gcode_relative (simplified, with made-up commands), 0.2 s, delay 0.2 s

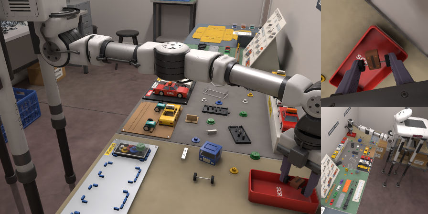R 866 -347 848, 0 1 -100, 62 -79 -1, 51. Base. Camera 549 -859 1322, -1 88 -47, 100 1 1

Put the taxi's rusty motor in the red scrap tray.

G91 G1 X-0.3 Y0.0 Z-8.7 A0.0 B0.0 C0.0 S41.0
